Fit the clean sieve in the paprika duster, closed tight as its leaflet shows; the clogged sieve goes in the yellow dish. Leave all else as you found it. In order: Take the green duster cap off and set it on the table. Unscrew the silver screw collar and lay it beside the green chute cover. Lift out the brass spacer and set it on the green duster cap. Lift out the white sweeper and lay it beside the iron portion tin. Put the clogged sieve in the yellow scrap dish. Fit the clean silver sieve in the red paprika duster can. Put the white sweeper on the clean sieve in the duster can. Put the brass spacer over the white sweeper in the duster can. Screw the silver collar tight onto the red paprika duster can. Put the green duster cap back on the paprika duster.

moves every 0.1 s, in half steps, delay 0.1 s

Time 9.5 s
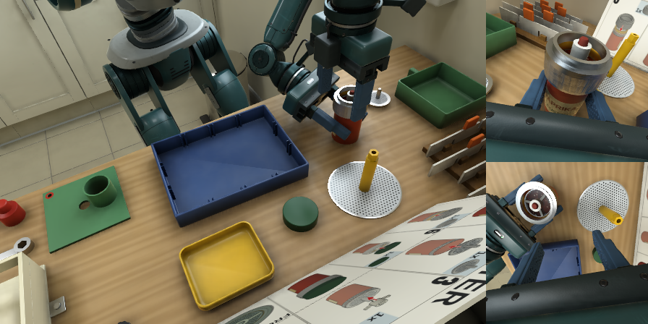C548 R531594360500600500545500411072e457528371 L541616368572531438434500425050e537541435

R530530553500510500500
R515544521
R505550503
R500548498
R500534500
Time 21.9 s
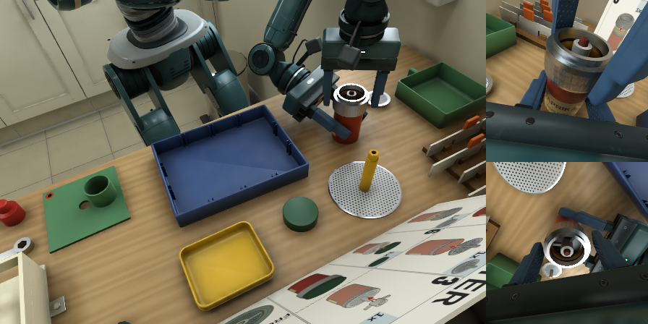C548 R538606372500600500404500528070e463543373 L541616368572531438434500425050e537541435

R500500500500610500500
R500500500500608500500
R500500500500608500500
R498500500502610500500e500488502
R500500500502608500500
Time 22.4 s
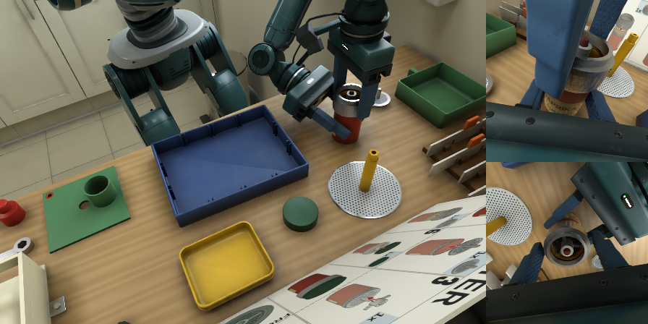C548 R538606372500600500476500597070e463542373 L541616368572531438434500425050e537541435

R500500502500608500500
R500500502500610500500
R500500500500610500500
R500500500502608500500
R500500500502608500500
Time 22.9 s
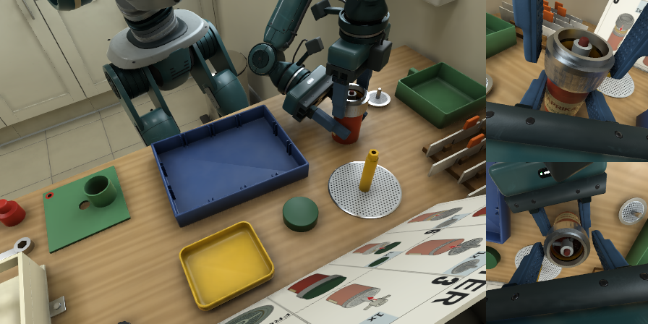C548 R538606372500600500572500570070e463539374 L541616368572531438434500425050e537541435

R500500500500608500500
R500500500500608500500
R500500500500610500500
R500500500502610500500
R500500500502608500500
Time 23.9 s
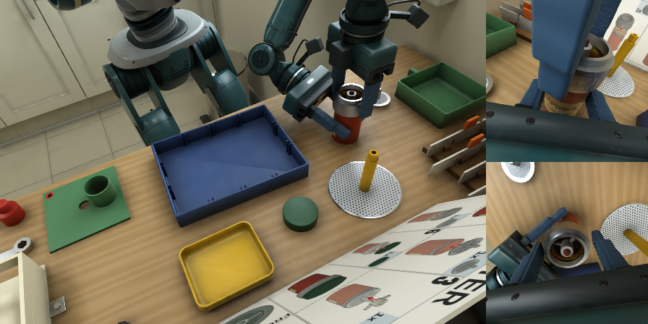C548 R538606372500600500540500408070e464535377 L541616368572531438434500425050e537541435

R500500500500500500477
hold
hold
hold
hold
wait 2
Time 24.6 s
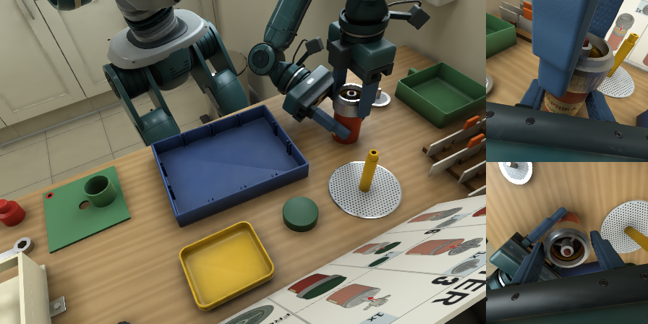C548 R538606372500600500538500408061e464535377 L541616368572531438434500425050e537541435

hold
hold
hold
R500500500500454500500
R500500500500410500500
R500500500500398500500
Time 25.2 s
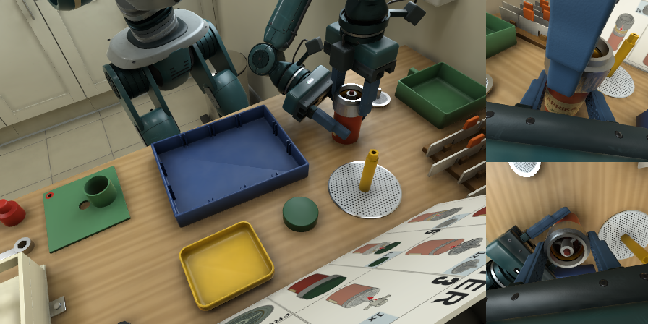C548 R538606372500600500559500419059e464536376 L541616368572531438434500425050e537541435

R500500500500396500500
R500500500500394500500
R500500500500394500500
R500500500498396500500
R500500500498396500500
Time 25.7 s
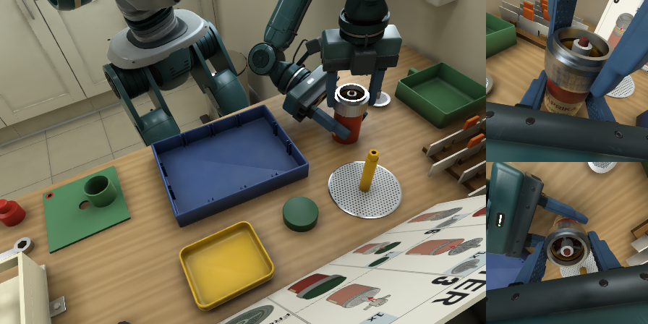C548 R538606372500600500600500506059e464538375 L541616368572531438434500425050e537541435

R498500500500394500500
R500500500500394500500
R500500500498394500500
R500500500498396500500
R500500500498396500500
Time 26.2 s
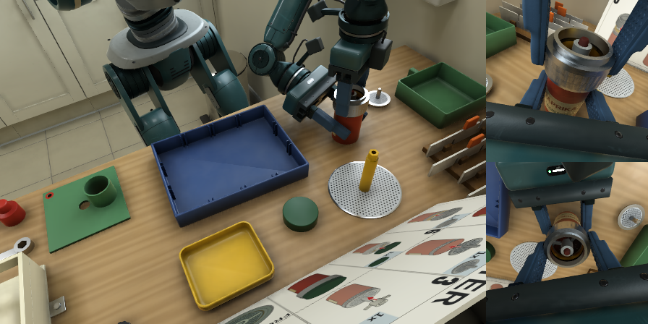C548 R538606372500600500548500588059e463540373 L541616368572531437434499424050e537541435

R500500500498394500500
R500500500498394500500
R500500500498396500500
R500502500498396500500e500502500
R500502500498394500500
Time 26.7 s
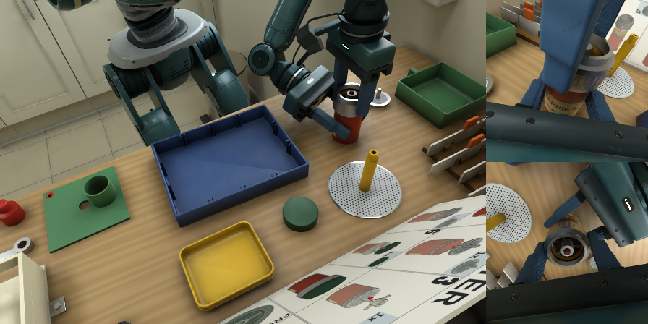C548 R538606372500600500452500588059e463542373 L541616368572530437434499424050e537541435

R500502500498394500500
R500502500498394500500
R500502500498394500500
R500502500498396500500
R500502500500396500500
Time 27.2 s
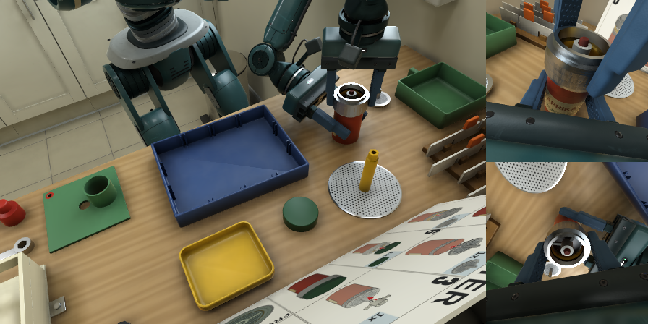C548 R538606372500600500400500507059e463543373 L541616368572530437434500424050e536541435

R500502500500394500500
R500502500500394500500
R500502502498394500500
R500502500498396500500
R500500500500402500500
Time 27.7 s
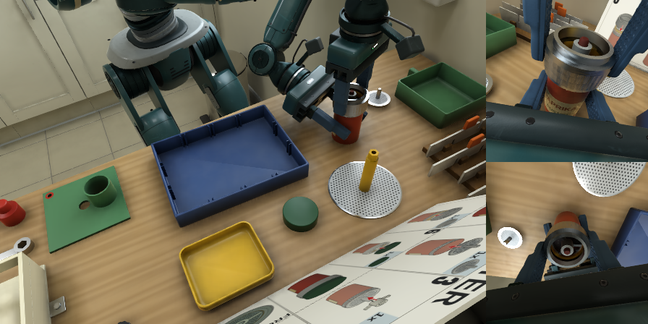C548 R538605372500600500441500419059e463545372 L541616368572531438434500424050e536541435

R500494500500440500500
R500490500500480500500
R500490500
hold
R500498500
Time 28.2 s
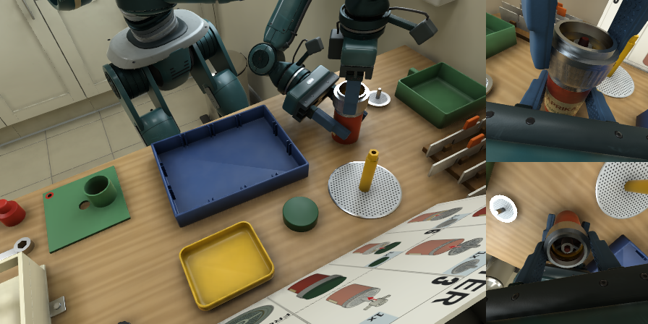C548 R538604372500600500474500403059e463545372 L541616368572531438434500425050e537541435

hold
R500496500
R500482500
R500466500
R500460500
R496460499
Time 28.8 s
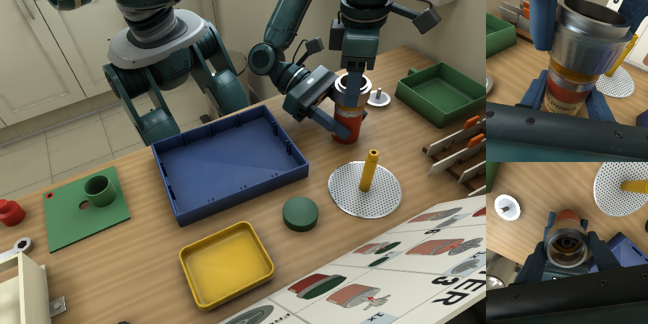C548 R538599372500600500474500403059e463543372 L541616368572531438434500425050e537541435

R470466486500506500500e472470473
R442472467500512500500
R423488455500514500500
R414502451502514502500
R409510448502516502500
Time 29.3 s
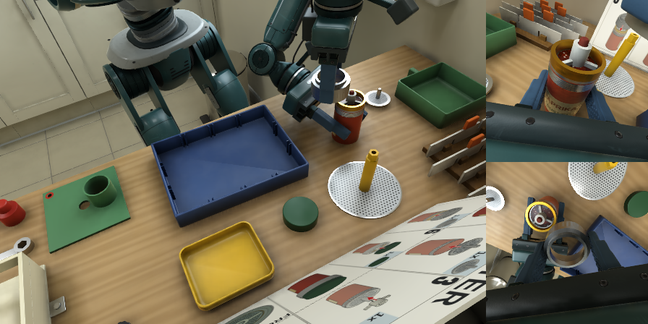C548 R525592364500600500466500406059e452536363 L541616368572531438434500425050e537541435

R409512448500516500500
R407514448500516500500
R409514448500516502500
R409512448500516502500e416498473
R409512448500516502500
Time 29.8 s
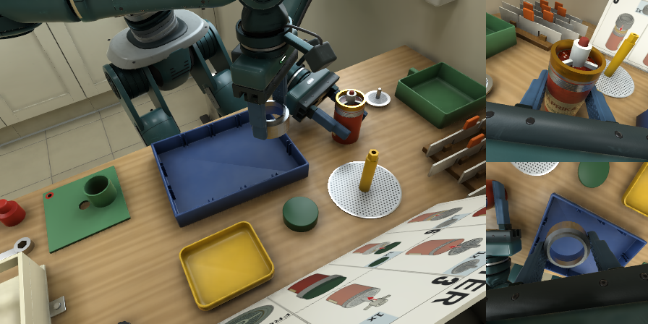C548 R500596350500600500452500412059e427537349 L541616368572531438434500425050e537541435

R409512448500516500500
R411514449500516500500
R411512449500516502500
R409512448500516502500
R409514448500516500500
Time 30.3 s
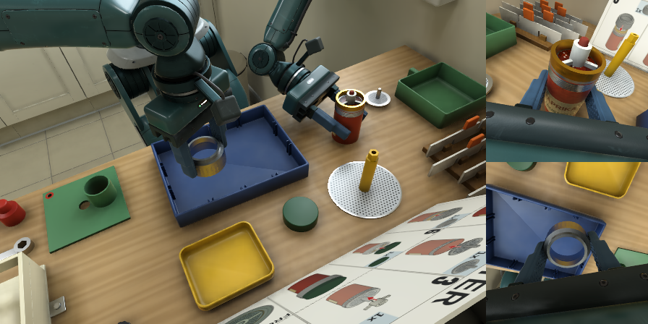C548 R475599335500600500439500421059e402538345 L541616368572531437434500425050e537541435

R411516447500516500500e424510508
R414520451500516500500e429506513
R416530452500516500500
R426552459500516502500
R441570465500516502500
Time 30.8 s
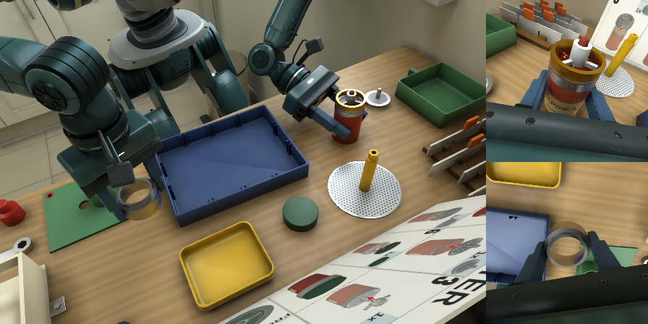C548 R451606322500600500427500431059e382542347 L541616368572531438434500425050e537541435

R464576477500512500500
R483570489500510500500
R495552497
R500534500498502500500
R500516500
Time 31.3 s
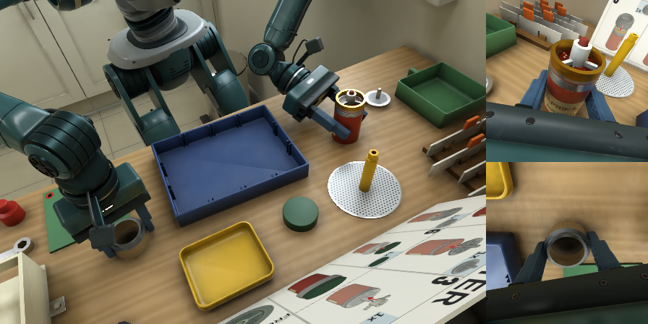C548 R444624318500600501421500438059e378549348 L541616368572531438434500425050e537541435

hold
hold
R500508500502500500511
hold
hold
hold
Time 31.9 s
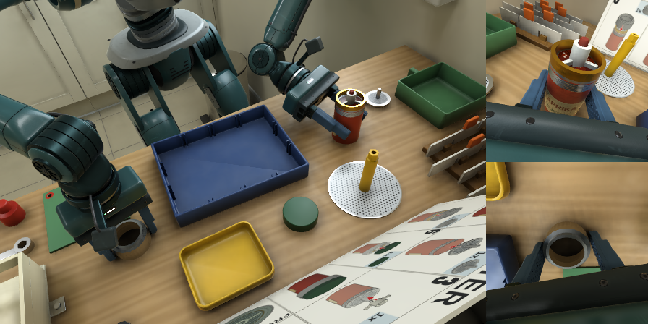C548 R444625318500600500421500438069e378549348 L541616368572531438434500425050e537541435

R500492502
R500468500
R505444503
R526440517
R549448530500500500494e529478492
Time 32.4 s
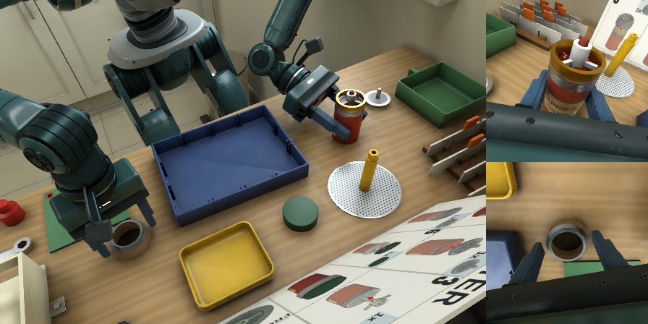C548 R444619318500600500421500438070e377548348 L541616368572531438434500425050e537541435

R570460540e547474488
R584470548
R589476553
R589478553
R589478553
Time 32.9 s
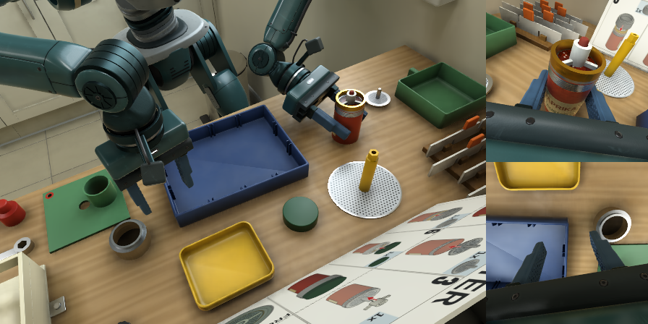C548 R464608329500600500421500438064e391542345 L541616368572531438434500425050e536541435

R591478552
R591480552
R589478553e588482510
R589478551
R590478550
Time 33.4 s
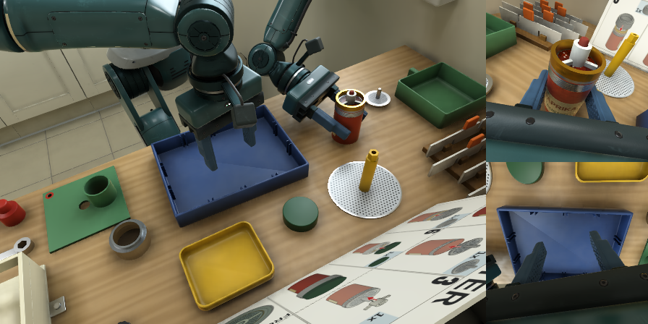C548 R488602344500600500421500438064e414539346 L541616368572531438434500425050e537541435

R589478553
R589478553
R589478551
R591480552
R591482552
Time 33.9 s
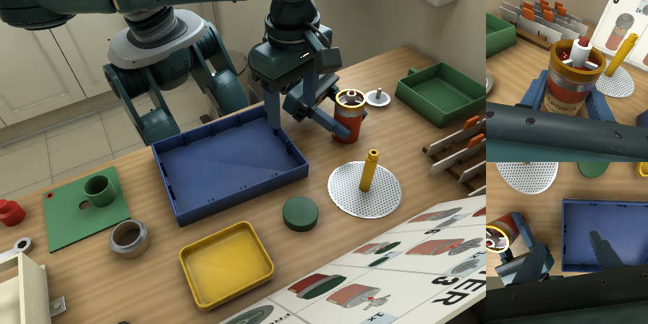C548 R513596358500600500421500438064e438537354 L541616368572531438434500425050e537541435

R589486551
R579500546
R568518539
R539532520
R513540505
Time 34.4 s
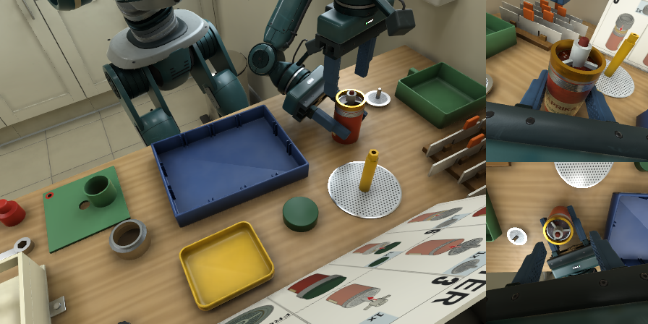C548 R536595371500600501421500438064e461539371 L541616368572531438434500425050e537541435

R502540498
R500536498
R500522498
hold
hold
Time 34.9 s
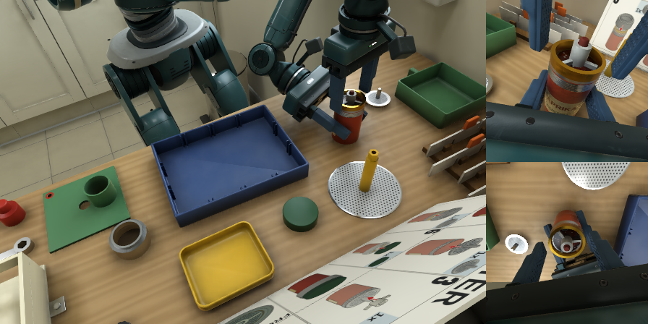C548 R538604372500600500421500438064e462544372 L541616368572531438434500425050e537541435

R500500500500500500473
hold
hold
hold
hold
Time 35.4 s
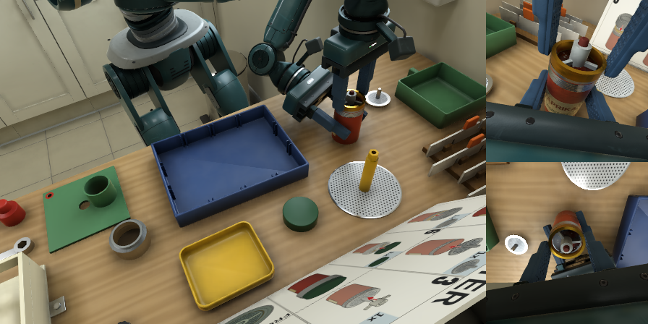C548 R538604372500600500421500438050e462544372 L541616368572531438434500425050e537541435

hold
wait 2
R500482500
R500464500
R500458500
R498458498
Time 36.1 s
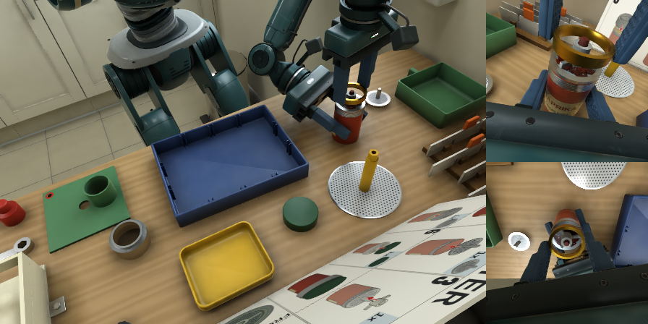C548 R538599372500600500421500438050e462542372 L541616368572531438434500425050e537541435

R488456480
R475458458
R462490439e468488466
R455526424
R453546416
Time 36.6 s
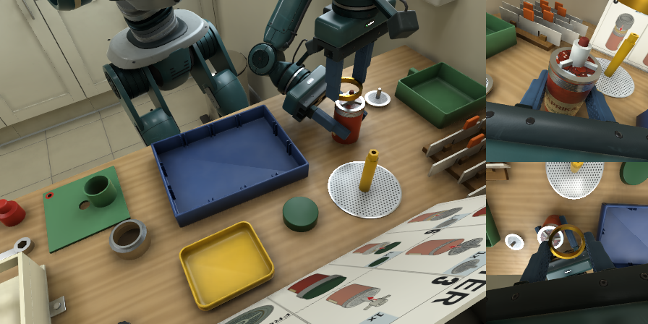C548 R531593361500600500421500438050e457537368 L541616368572531437434500425050e537541435

R454548418
R454548420
R454548420
R454552420
R457554423
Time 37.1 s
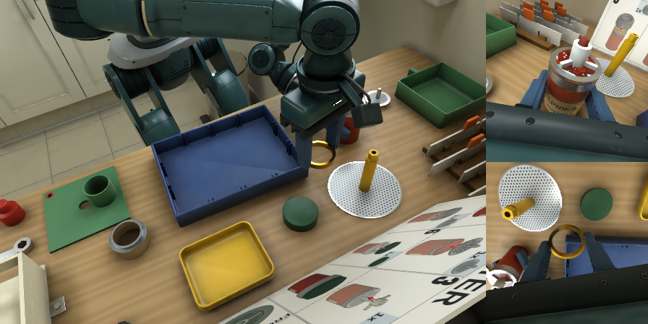C548 R519606339500600501421500438050e447544358 L541616368572531438434500425050e537541435

R465556442
R477554460
R490544480
R496532493
R500516500
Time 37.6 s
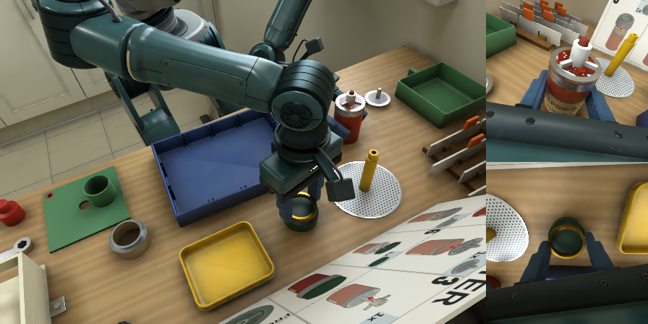C548 R512620327500600501421500438050e443552355 L541616368572531438434500425050e537541435

hold
hold
R500504500500500500512
hold
hold
hold
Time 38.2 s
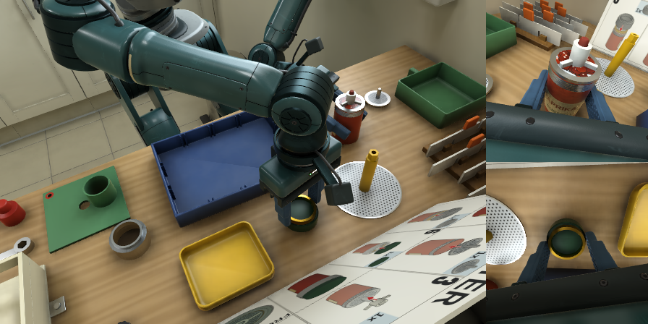C548 R512621327500600500421500438058e443553355 L541616368572531438434500425050e536541435

R500492502
R500478502
R506462511
R516446529
R529442551500500500470
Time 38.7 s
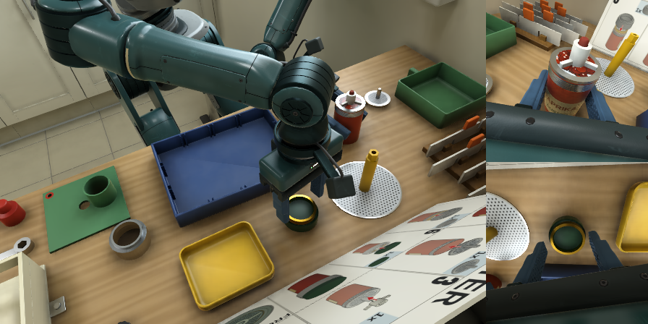C548 R512617328500600500421500438062e443551355 L541616368572531438434500425050e537541435

R539444565
R543448575
R543450579
R546450580
R545452578e540468536
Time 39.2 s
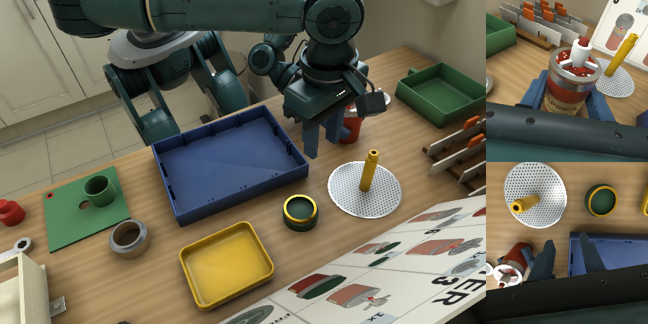C548 R522602345500600500421500438032e448543359 L541616368572531438434500425050e537541435

R545454578
R546456580
R542480573
R533520558
R520550537
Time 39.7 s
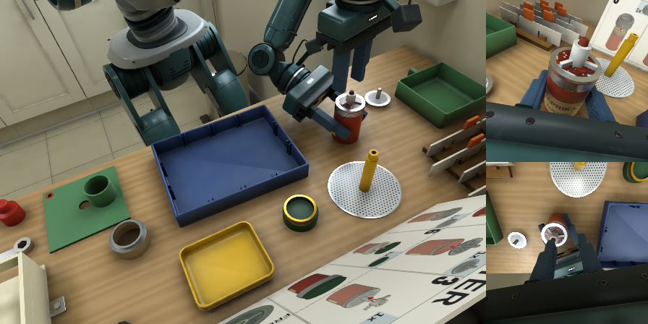C548 R535591367500600500421500438032e460536370 L541616368572531438434500425050e536541435

R509562514
R502550502
R500524500
hold
hold
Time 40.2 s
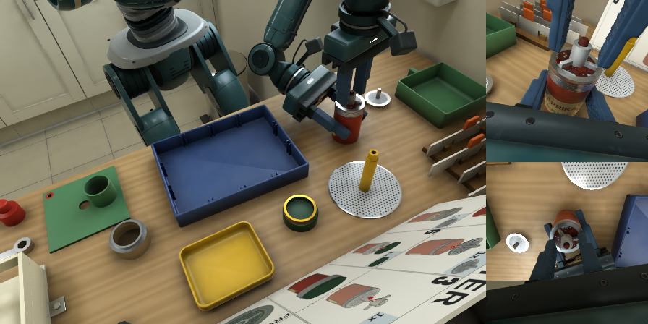C548 R538603372500600500421500438032e462543372 L541616368572531438434500425050e537541435

R500498500500500500475
hold
R500500500
hold
hold
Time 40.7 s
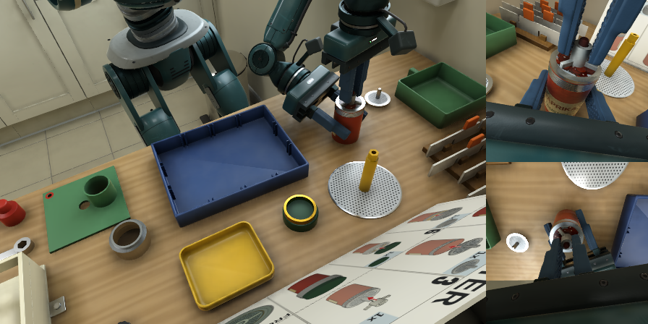C548 R538603372500600500421500438015e462542372 L541616368572531438434500425050e537541435

hold
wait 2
R500484500
R500468500
R500460500
R500458498500502500500
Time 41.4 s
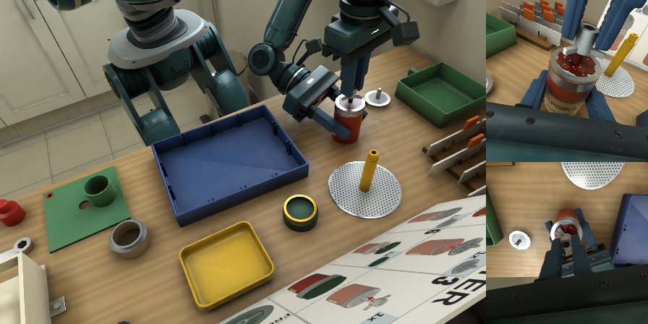C548 R538598372500600500421500438015e462541372 L541616368572531438434500425050e537541435

R501444485500516500500
R500436469500530500500
R490452443500540500500
R476480425500542500500
R456506448500540500500
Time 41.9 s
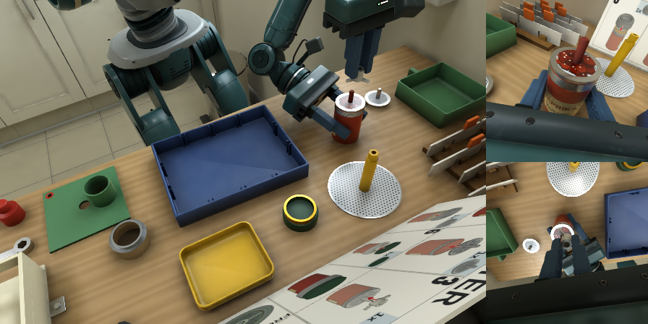C548 R536585362500600500409500459015e462535374 L541616368572531438434500425050e537541435

R440524488500536500500
R442542506500536500500
R460572506502540502500
R480598504502542502500
R492606502500542500500
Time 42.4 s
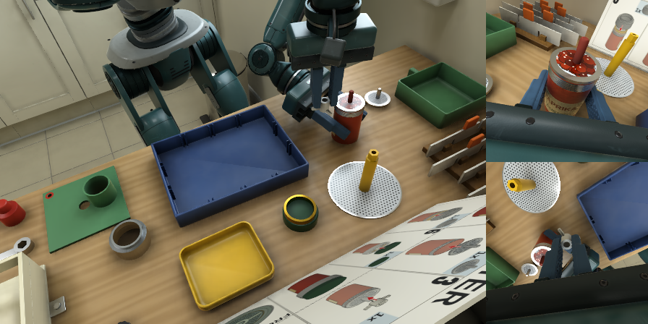C548 R524598359500600500400500495015e449536360 L541616368572531438434500425050e537541435

R498600500500542500500e503542497
R500590500500538500500e509538502
R502570500500528498500e509532502
R502548500
R500528500
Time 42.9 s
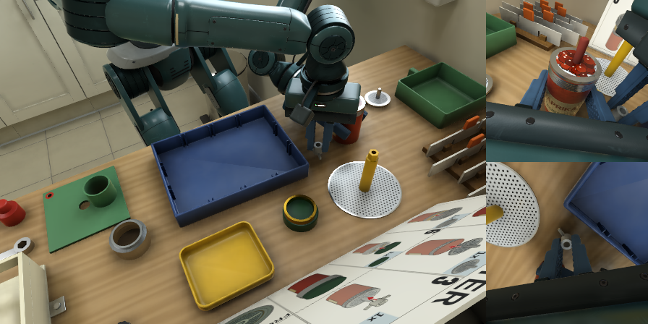C548 R523622359500600500404500528015e450548360 L541616368572531438434500425050e536541435

R500510500500500500500
hold
hold
R500504500500500500512
hold
hold
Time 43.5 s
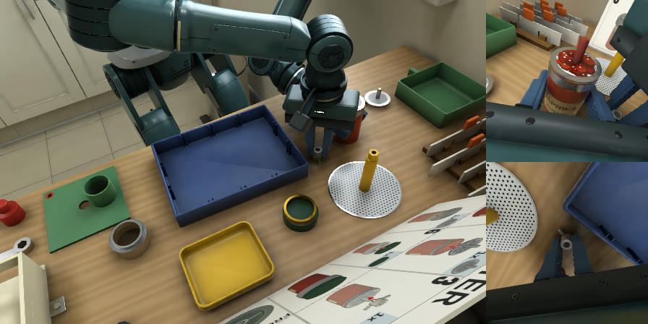C548 R523624359500600500404500528021e450550360 L541616368572531438434500425050e536541435

hold
R498490500
R498476500
R500456500
R500434502
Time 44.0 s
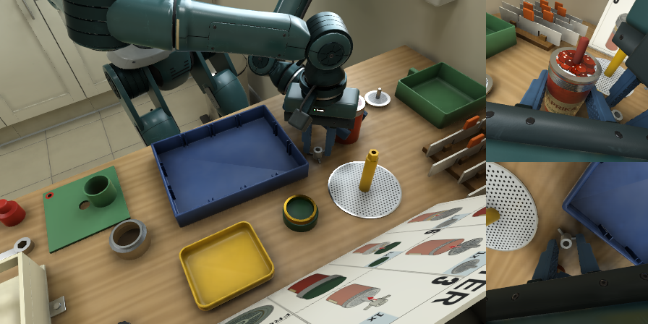C548 R523622359500600500404500528027e450548359 L541616368572531438434500425050e537541435

R500416502
R502408502
R508408509
R520412518
R537432531
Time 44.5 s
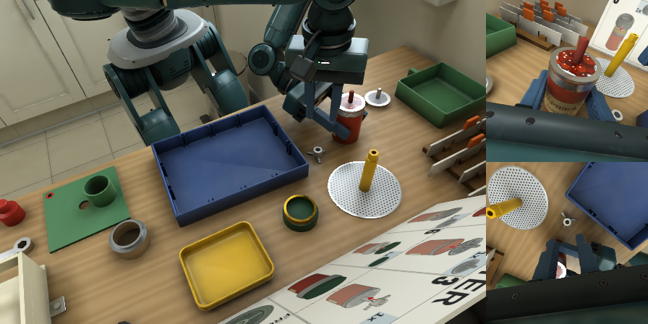C548 R524599360500600500404500528027e449537360 L541616368572531438434500425050e536541435

R558468549
R560504553
R545530537
R524532517
R507518505
